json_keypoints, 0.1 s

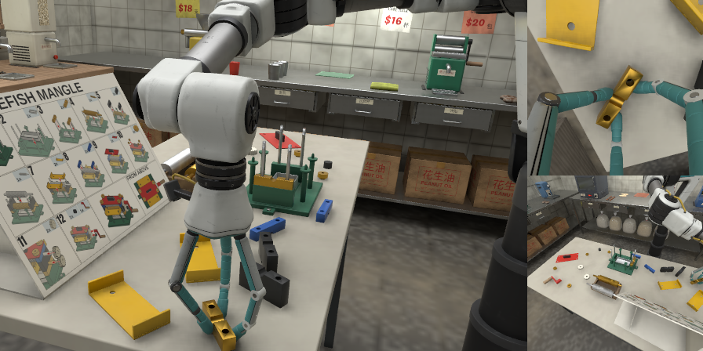R 541 38 13, 0 0 -100, -98 -18 0, 31, tips 0 -9 200, 23 16 200, -23 16 199. Base. Camera 628 553 413, -25 -91 -34, -97 24 6
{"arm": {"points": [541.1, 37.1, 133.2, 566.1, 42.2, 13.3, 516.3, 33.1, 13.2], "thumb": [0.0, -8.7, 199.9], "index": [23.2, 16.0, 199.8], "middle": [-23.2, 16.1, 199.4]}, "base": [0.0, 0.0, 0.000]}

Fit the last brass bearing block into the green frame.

{"arm": {"points": [540.1, 33.8, 144.1, 557.8, 37.7, 24.1, 522.6, 31.3, 24.1], "thumb": [0.0, 17.6, 188.5], "index": [20.5, -3.6, 196.5], "middle": [-20.3, -3.3, 196.0]}, "base": [0.1, 0.0, 0.000]}
